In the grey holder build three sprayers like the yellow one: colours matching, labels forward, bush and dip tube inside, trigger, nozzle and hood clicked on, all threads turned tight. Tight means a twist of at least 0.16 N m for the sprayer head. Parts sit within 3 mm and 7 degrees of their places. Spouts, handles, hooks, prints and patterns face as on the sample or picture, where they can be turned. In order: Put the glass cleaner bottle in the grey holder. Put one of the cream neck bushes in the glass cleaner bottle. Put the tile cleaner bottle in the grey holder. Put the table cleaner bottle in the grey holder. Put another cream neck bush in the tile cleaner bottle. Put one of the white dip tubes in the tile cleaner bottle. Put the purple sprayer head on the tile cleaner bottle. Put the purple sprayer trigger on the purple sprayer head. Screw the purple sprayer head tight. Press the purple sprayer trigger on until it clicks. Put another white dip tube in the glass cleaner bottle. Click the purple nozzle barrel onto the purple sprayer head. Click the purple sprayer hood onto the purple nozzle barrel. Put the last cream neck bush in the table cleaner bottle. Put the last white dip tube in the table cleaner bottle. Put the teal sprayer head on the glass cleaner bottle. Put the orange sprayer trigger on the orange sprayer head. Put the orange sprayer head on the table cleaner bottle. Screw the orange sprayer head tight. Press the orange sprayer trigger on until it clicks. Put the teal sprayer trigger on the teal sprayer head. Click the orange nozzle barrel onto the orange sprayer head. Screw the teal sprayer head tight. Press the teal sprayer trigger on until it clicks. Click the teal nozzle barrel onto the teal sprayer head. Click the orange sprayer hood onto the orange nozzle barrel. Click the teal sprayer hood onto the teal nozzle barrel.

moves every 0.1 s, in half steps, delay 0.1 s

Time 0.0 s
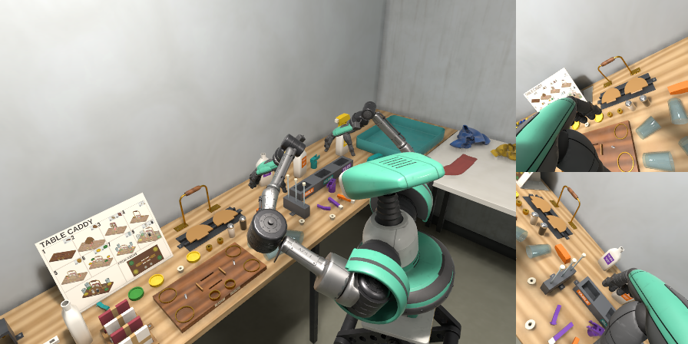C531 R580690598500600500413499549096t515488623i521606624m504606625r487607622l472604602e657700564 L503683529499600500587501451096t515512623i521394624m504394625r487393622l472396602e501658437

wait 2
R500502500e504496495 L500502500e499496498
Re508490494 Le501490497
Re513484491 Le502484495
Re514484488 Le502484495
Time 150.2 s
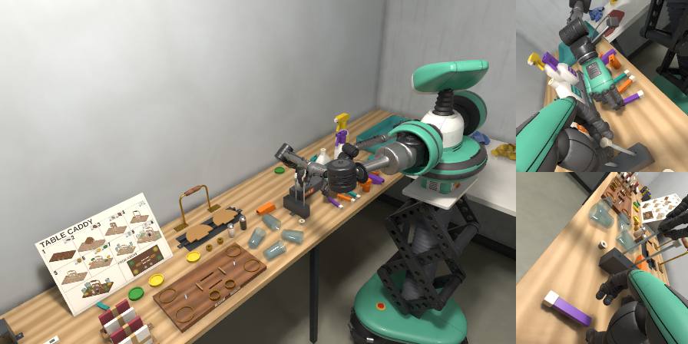C531 R575756615493599511418500443035t515522625i524573625m506572625r490541566l478539560e672705662 L540725593499600502427501432006t515467624i524446625m506445625r490460560l479460554e564665509

R499540503t500511500i500488500m500488500
R499534503t501504498i500498499m500498499
R499528503t502516495i499493498m499493497r500500498l501501498 Lr500499498l500499498
R501516502t500500499i500499500m500499500r500499500l501500500
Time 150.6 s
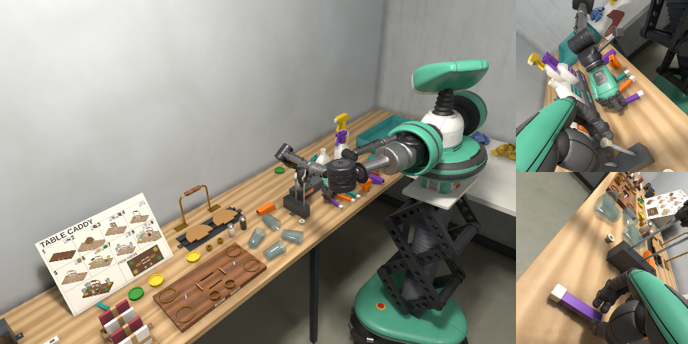C531 R575764616493599511418501443013t515533624i524562625m506562625r490541566l478539560e673707660 L540725593499600502427501432006t514467624i524446625m506445625r490459558l478459553e564665509

Rt501511497i499492499m500492498r500500499l500500499
Rt502523491i498486496m499486495r500500497l500500498 Lr500499499
Rt504533485i497483493m499483492l501500497
Rt504533484r500500497l501501497
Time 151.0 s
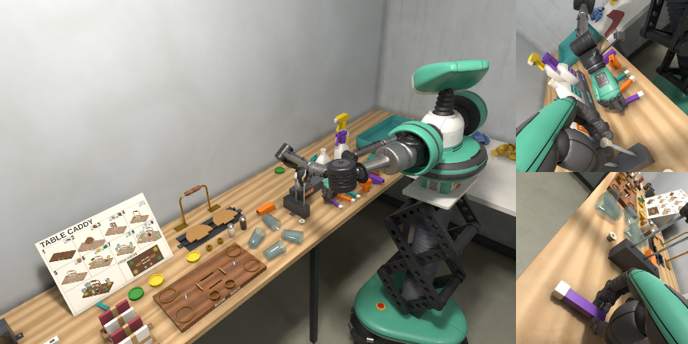C531 R575765616493599511418501443009t515535623i523559625m506559625r490540563l479539557e673708660 L540725593499600502427501432006t514467624i524446625m506445625r490458556l478458551e564665509

Rr500500497l501501498
Rl500500498
R500504500t504531486r500500497l500500498
Rt504529487i498485494m498485493l500500498
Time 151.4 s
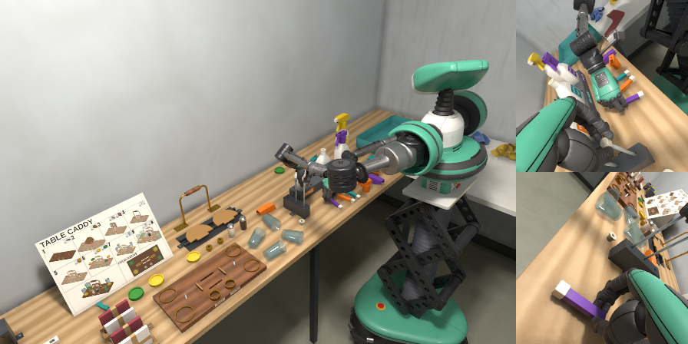C531 R575765616493599511418501443009t515535623i523559625m507559625r490540560l479540554e673708660 L540725593499600502427501432006t514467624i524446625m506445625r490457556l478458551e564665510

Rt503527488i498486494m498486493r500501497l500501498 Lt502489497i498507497m500503499
R501500502t503525490i499488495m498488494l500501498 L498496501
R502480504t503523491e498488510 L498476501
R502454508499506498500i498488496m499489495r500501499l500501499e499480519 L499452498
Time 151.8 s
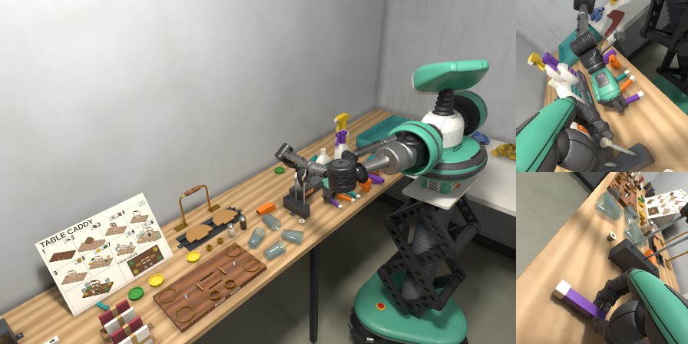C531 R575764616493599511418501443009t515535624i524559625m506559625r490541557l478541552e673707661 L540723593499600502427501432006t515467624i524446625m506445625r490457556l478458551e564664509

R507424526499518498500t502523491i498489496l500501499 L501432497498500501500e500480496
R513404545499528498500r499501499 L501424497
R518392559497536499500r499501499 L502428499
R521392564497540499500 L502448499
